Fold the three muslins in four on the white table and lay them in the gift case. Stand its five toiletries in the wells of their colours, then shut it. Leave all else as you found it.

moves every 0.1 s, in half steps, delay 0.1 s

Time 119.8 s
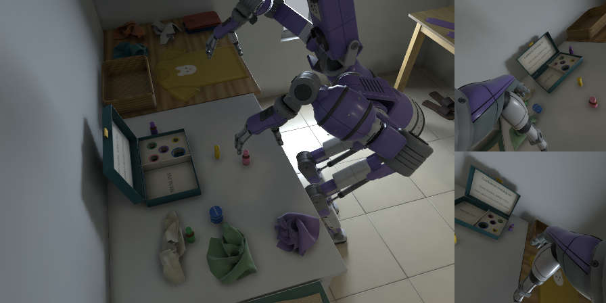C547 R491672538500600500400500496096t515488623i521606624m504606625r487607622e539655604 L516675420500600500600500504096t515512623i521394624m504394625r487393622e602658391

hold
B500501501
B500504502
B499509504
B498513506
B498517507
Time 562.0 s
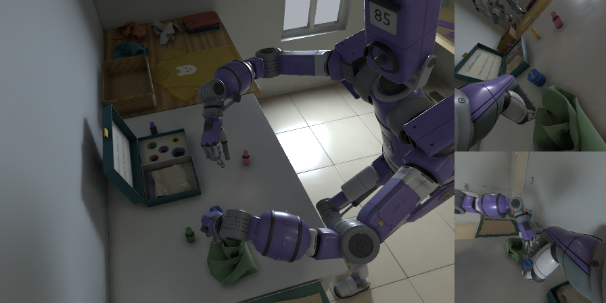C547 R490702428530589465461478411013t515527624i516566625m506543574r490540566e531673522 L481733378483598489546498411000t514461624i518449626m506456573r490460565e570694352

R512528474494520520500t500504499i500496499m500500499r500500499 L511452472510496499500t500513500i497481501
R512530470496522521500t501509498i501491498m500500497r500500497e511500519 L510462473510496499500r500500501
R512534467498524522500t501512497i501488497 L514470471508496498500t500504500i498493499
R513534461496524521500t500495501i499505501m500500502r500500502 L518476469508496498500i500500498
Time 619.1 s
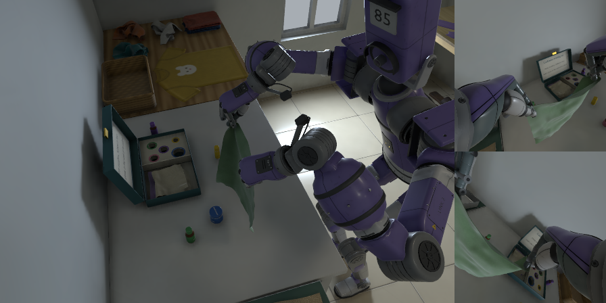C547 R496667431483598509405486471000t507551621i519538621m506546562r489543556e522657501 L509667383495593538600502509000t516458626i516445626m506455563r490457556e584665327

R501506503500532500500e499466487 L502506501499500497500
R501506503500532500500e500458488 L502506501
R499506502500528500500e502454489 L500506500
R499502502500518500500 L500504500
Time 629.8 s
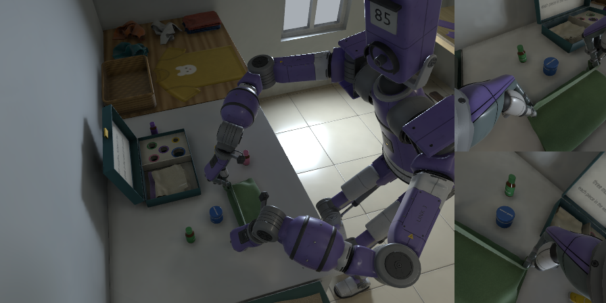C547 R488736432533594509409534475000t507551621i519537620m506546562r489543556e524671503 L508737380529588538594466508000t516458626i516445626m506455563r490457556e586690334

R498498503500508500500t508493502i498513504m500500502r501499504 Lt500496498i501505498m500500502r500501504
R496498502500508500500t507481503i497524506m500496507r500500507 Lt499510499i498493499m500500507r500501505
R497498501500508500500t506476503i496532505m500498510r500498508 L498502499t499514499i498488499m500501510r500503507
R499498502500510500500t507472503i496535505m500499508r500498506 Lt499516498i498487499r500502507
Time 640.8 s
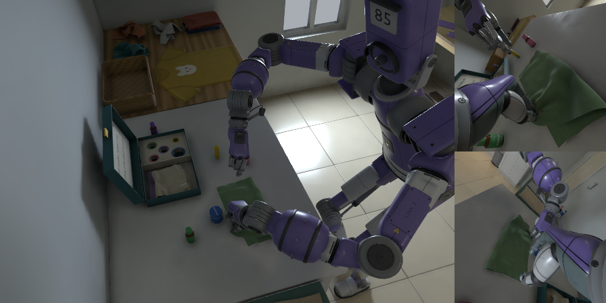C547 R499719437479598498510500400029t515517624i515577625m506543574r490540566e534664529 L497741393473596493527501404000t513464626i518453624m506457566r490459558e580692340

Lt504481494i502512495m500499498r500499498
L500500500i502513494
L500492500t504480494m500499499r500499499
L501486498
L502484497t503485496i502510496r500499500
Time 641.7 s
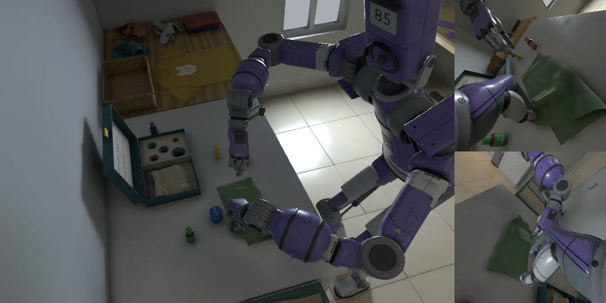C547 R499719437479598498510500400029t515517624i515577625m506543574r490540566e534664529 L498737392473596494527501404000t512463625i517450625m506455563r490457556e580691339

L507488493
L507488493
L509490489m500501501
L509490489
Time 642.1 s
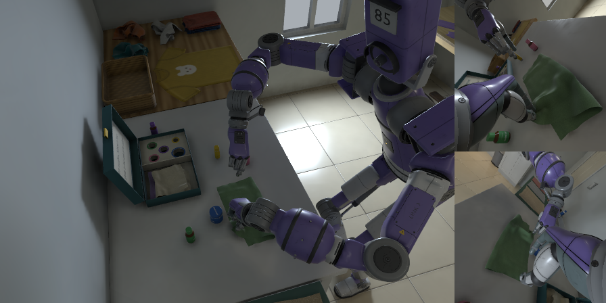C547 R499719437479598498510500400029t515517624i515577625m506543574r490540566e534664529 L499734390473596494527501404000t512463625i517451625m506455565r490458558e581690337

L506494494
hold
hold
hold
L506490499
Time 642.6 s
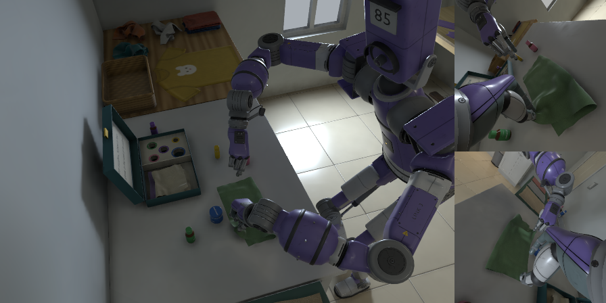C547 R499719437479598498510500400029t515517624i515577625m506543574r490540566e534664529 L500733389473596494527501404000t512463625i517451625m506456566r490458558e583689336

L511480498
L512478496
L512482496
L512486496
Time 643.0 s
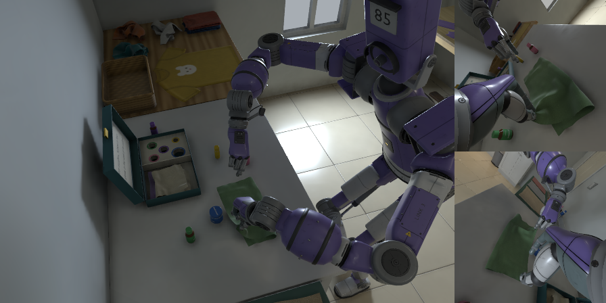C547 R499719437479598498510500400029t515517624i515577625m506543574r490540566e534664529 L502729388473596494527501404000t512463625i517451625m506456566r490458558e584688334

L513490494
L514494497
L515496495
L513498494
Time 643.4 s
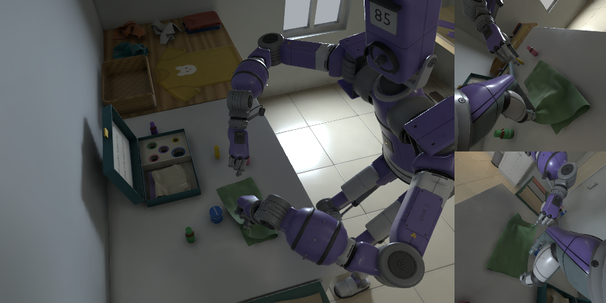C547 R499719437479598498510500400029t515517624i515577625m506543574r490540566e534664529 L505727387473596494527501404000t512463625i517451625m506456566r490458558e586687332

L513502494
L515506495
L516510494
L513514494
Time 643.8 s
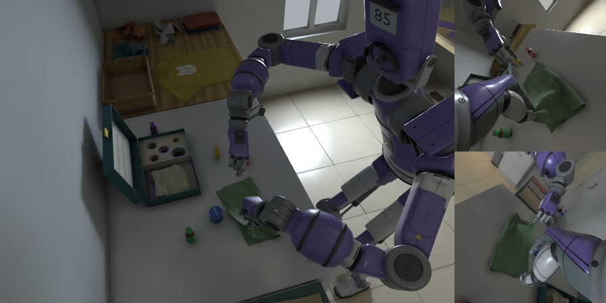C547 R499719437479598498510500400029t515517624i515577625m506543574r490540566e534664529 L508727386473596494527501404000t512463625i517451625m506456566r490458558e589687330

L509514494
L504516493
L500516496
L498514496
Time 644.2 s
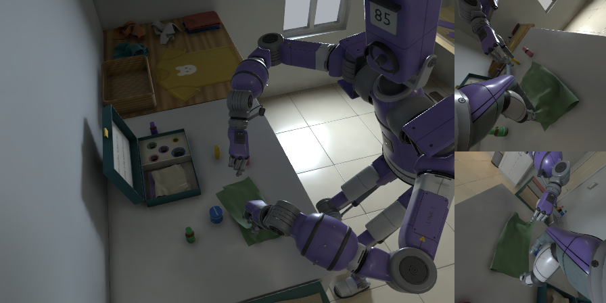C547 R499719437479598498510500400029t515517624i515577625m506543574r490540566e534664529 L510730385473596494527501404000t512463625i517451625m506456566r490458558e592688329

L495514497
L493516496
L490518493
L487518494
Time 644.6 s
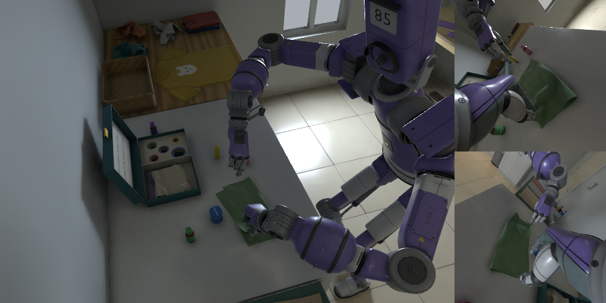C547 R499719437479598498510500400029t515517624i515577625m506543574r490540566e534664529 L509734384473596494527501404000t512463625i517451625m506456566r490458558e592689330

L486518496
L491512499
hold
hold
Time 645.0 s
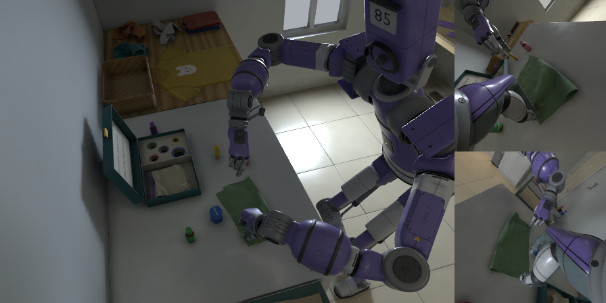C547 R499719437479598498510500400029t515517624i515577625m506543574r490540566e534664529 L507737383473596494527501404000t512463625i517451625m506456566r490458558e590690332

Lt503490497i501508497
Lt503495498i500502499m500500502r500501502
Lt503504499i499491501m500500506r500501505
L498498499t503509499i498483501m500500507r500502507
Lt502510499i498483500m500500506r500501505
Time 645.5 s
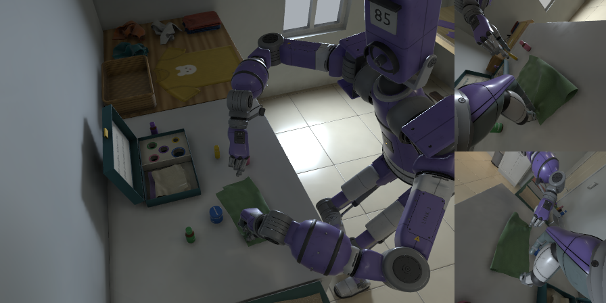C547 R499719437479598498510500400029t515517624i515577625m506543574r490540566e534664529 L507737383473596494527501404000t514464625i516446625m506456570r490459562e590690332

L500500500t500507500i499490500m500500502r500500503
Li500497500m500500501
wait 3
L501500498
hold
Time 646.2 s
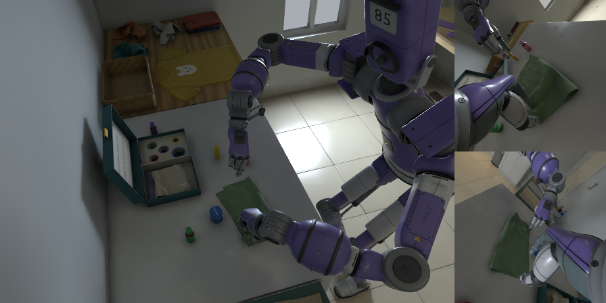C547 R499719437479598498510500400029t515517624i515577625m506543574r490540566e534664529 L507737383473596494527501404013t515473624i515433626m506456574r490460566e590690332

L501498498
Le498492496
L499498497
L499496497
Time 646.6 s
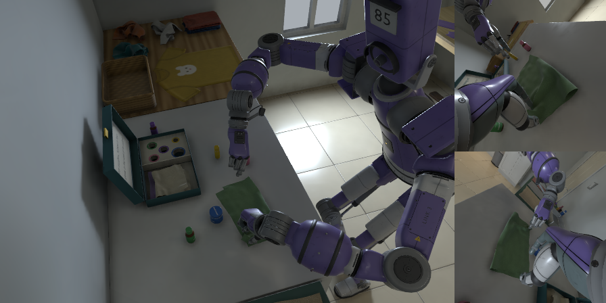C547 R499719437479598498510500400029t515517624i515577625m506543574r490540566e534664529 L507737382473596494527501404013t515473624i515433626m506456574r490460566e590690331

L499490497
L501486498
L502482497
L500480496
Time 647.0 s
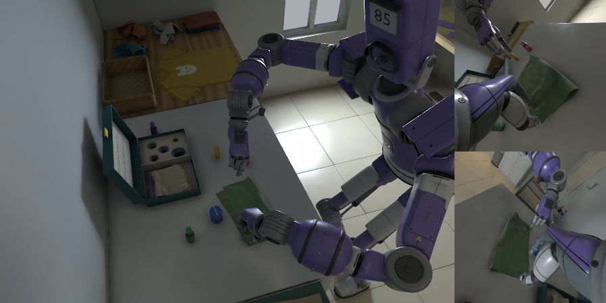C547 R499719437479598498510500400029t515517624i515577625m506543574r490540566e534664529 L507735382473596494527501404013t515473624i515433626m506456574r490460566e590689331

L502478494500498500500
L503476488507488497500
L504472483513478494500
L505468477516474494500
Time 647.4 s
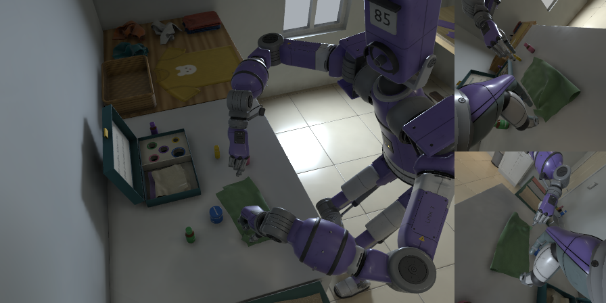C547 R499719437479598498510500400029t515517624i515577625m506543574r490540566e534664529 L507730380474596495530503405013t515473624i515433626m506456574r490460566e591687329

L506464468516474494500
L508460462516474494500
L509458456516472494500
L513454451516472494500
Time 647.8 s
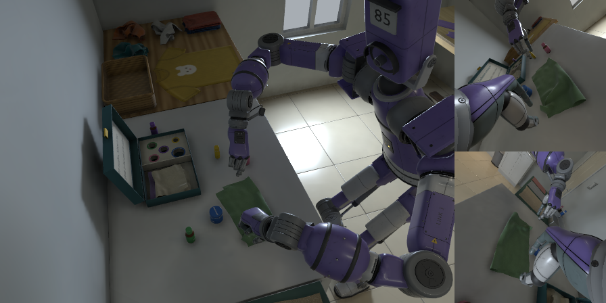C547 R499719437479598498510500400029t515517624i515577625m506543574r490540566e534664529 L509722374479598502549512414013t515473624i515433626m506456574r490460566e597684325

L512456453513476494500
L507472471508486495500
L501492491
L498500499
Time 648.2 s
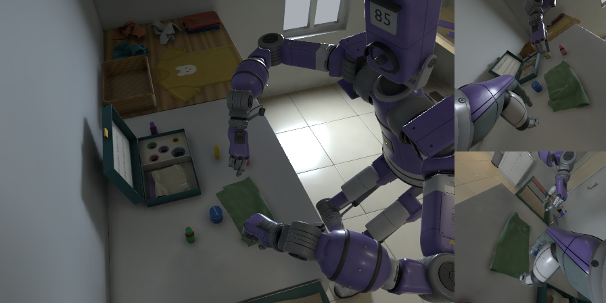C547 R499719437479598498510500400029t515517624i515577625m506543574r490540566e534664529 L512713365482598508564517425013t515473624i515433626m506456574r490460566e603680322

L500500500
R500500496 L501498498500498500500
R508510477500494500500 L501492491502496501500
R518520454499488502500 L501486484504494500500
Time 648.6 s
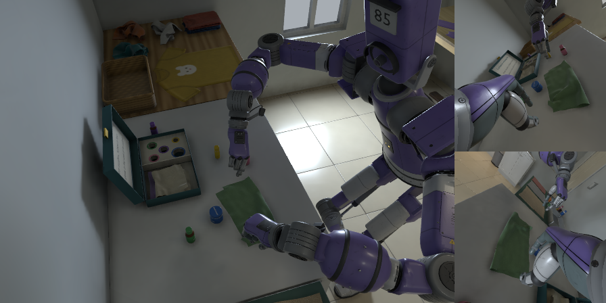C547 R499719437479598498510500400029t515517624i515577625m506543574r490540566e534664529 L511713365483598508564517425013t515473624i515433626m506456574r490460566e603680322

R520526446498486503500 L500484481506492499500
R518526447496484502500 L500484481506492499500
R516526453497484501500 L501484484506492502500
R515526458499486502500e485510464 L501486484506492502500
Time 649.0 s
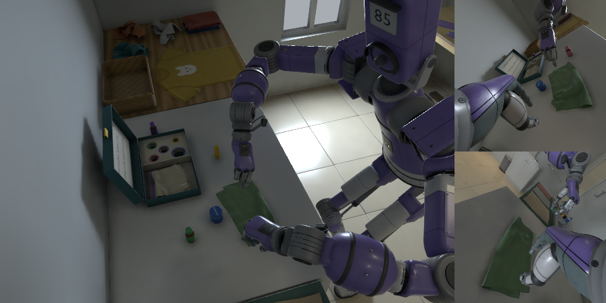C547 R503724426478597494520499402029t515517624i515577625m506543574r490540566e530668521 L512710361482598510568520430013t515473624i515433626m506456574r490460566e605678321

R513528461498488503500 L503488485504492500500
R511528462498488503500 L503488488504492500500
R511530464499490502500 L502488489506494499500
R510530466497492501500 L503488488506496499500
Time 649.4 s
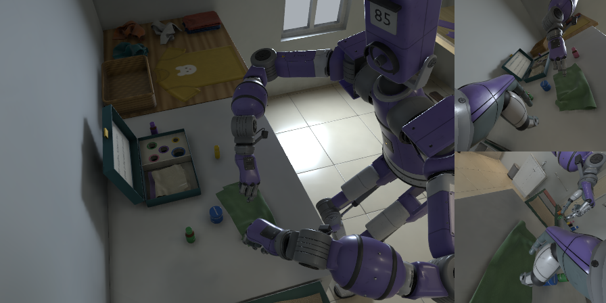C547 R506730417477597491530499405029t515517624i515577625m506543574r490540566e527672513 L512707358481597513572523435013t515473624i515433626m506456574r490460566e608677320

R507530474497494501500 L502490489504496500500
R504524483498494503500 L502494494504496500500
R503520492
R501518498 L501500498502498501500
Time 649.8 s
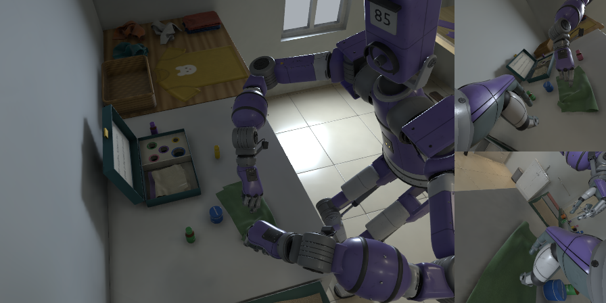C547 R508736411477597489535498406029t515517624i515577625m506543574r490540566e526676508 L512705356480597516574525438013t515473624i515433626m506456574r490460566e610676319

R500518500
R500516500 L500500500500500500500
R500512500
R500510500
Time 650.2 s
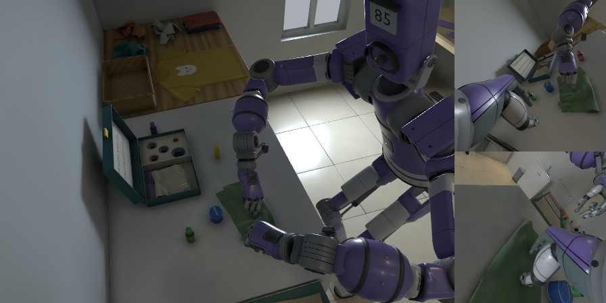C547 R508740410476596488536498407029t515517624i515577625m506543574r490540566e527678507 L513705356480597517575526439013t515473624i515433626m506456574r490460566e610676319

hold
hold
hold
R499506502t501506500i500495500
Rt501510500i500490500
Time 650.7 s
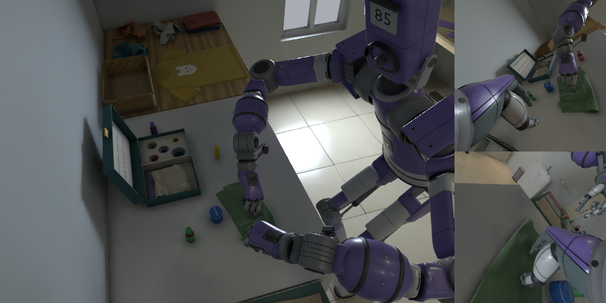C547 R508740410476596489536498407029t514516624i515577625m506543574r490540566e527678507 L513705356480597517575526439013t515473624i515433626m506456574r490460566e610676319

Rt501505500i500497500
Rt501509499i500494499m500500497r500501498
Rt502512498i501492498r500500497
Rm500500497r500500497
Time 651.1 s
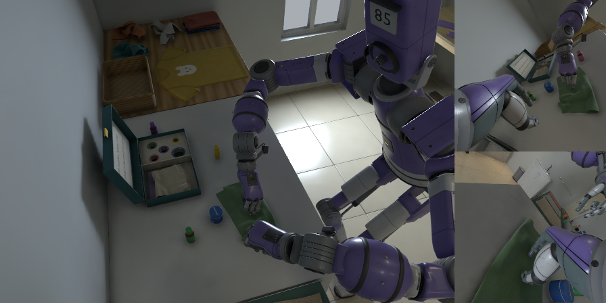C547 R508740411476596489536498407020t514521624i515570625m506543573r490540565e527678507 L513705356480597517575526439013t515473624i515433626m506456574r490460566e610676319

Rt502509499i501494499m500500497r500500497
Ri500496500m500500497r500500497
Rt502504500i500497500m500500497r500500497
Rt502505499i500496499m500500497r500501497
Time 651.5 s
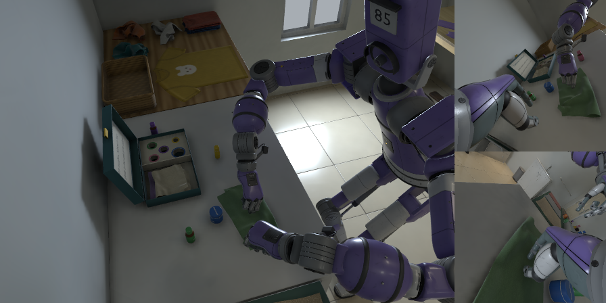C547 R507741411476596489536498407005t514532622i517561623m506543569r490540561e527678507 L513705356480597517575526439013t515473624i515433626m506456574r490460566e610676319

Rt501504500i500497500m500500497r500501497
Rt501501501i500500501m500500497
Rt500499501i499502501m500501499r500501499
Ri499502501m500501501r500501501
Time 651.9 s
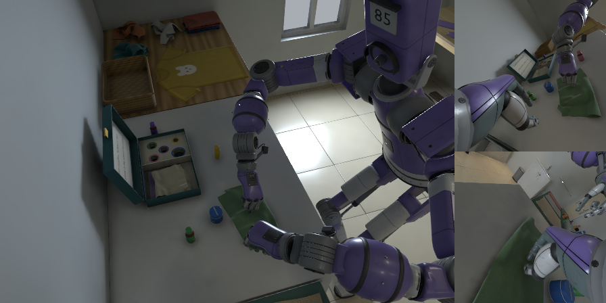C547 R508741411476596488536498407000t515536623i516559624m506543565r490541558e527678507 L513705356480597517575526439013t515473624i515433626m506456574r490460566e610676319

Rm500500503r500500502
Rt501498501i500502501m500500504r500499503
Rm500500504r500499503
R500502500t501497501m500500503r500499503
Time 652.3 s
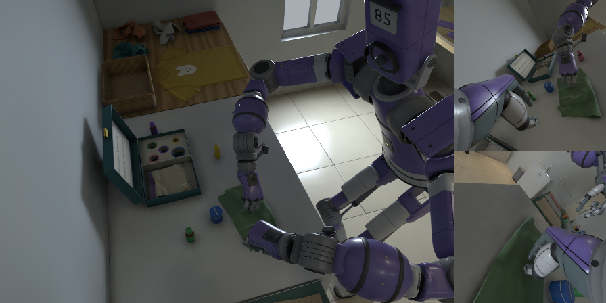C547 R508741411476596488536497407002t515535623i516560625m507544568r490541560e527678507 L513705356480597517575526439013t515473624i515433626m506456574r490460566e610676319

R500498500m500500503r500499503
R500492500
R500488500m500500502r500500502
R500490500t500496500i499503500m500500502r500500503
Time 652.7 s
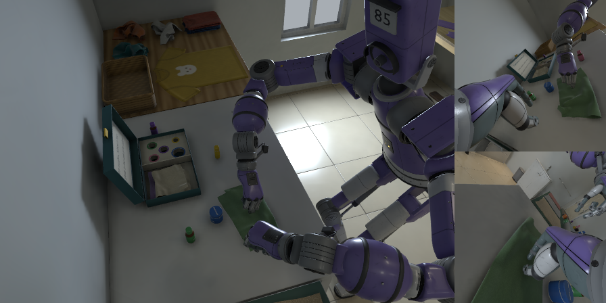C547 R508740410476596488536498407005t515533624i516562625m507544571r490540563e527678507 L512705356480597517575526439013t515473624i515433626m506456574r490460566e610676319

R500494500t500494500i499505500m500500502
Rm500500502
hold
hold
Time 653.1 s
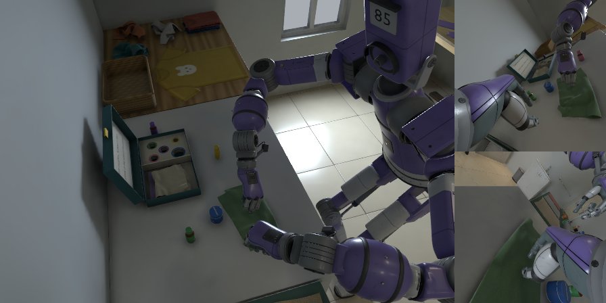C547 R508738410476596488536497407013t515527624i515566625m507543574r490540566e526677507 L512705356480597517575526439013t515473624i515433626m506456574r490460566e610676319

R501500498t500494500i500506500
R503500495t500489500i500511500
R503500492t500484500i500516500
R502500494503500499500t500483500i500517500
R502498494t500482500i500517500e495490492
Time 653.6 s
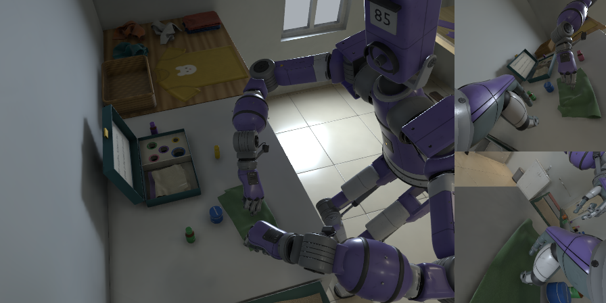C547 R508738410476596488536497407029t515516624i515578625m507543574r490540566e526677507 L513705356480597517575526439013t515473624i515433626m506456574r490460566e610676319

R502498494
R502498494
R503500495502500501500
R504500493
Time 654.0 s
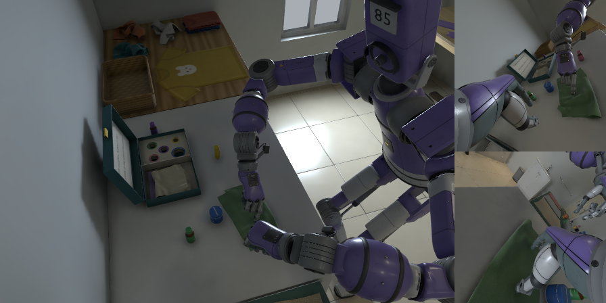C547 R508738408477597490536499407055t515499624i515594625m507543574r490540566e526676505 L513705356480597517575526439013t515473624i515433626m506456574r490460566e610676319

R503498492
R502498494
R502498494502500501500
hold
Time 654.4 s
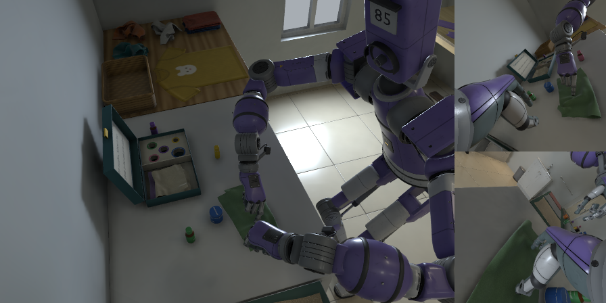C547 R509738407476597490536499407056t515498624i515594625m507543574r490540566e525676504 L513705356480597517575526439013t515473624i515433626m506456574r490460566e610676319

hold
hold
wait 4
R500506500
R500510500
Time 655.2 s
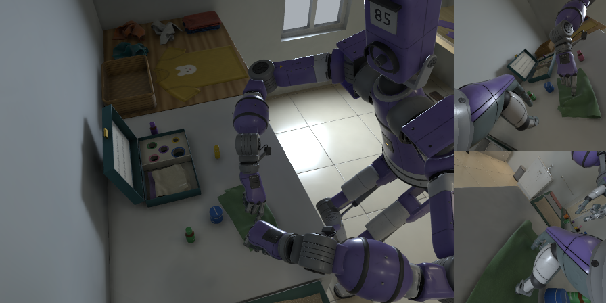C547 R509738406476597491536500407056t515498624i515595625m507543574r490540566e525676503 L513705356480597517575526439013t515473624i515433626m506456574r490460566e610676319

R501512498
R501512498
R500510500
R500510500
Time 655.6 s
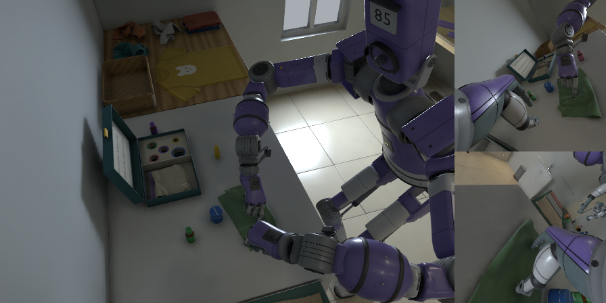C547 R509740406476597491536500407056t515498624i515595625m507543574r490540566e525677503 L513705356480597517575526439013t515473624i515433626m506456574r490460566e610676319

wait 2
Rt500501501
hold
Rt500505500i500497500
Rt500511500i500491500
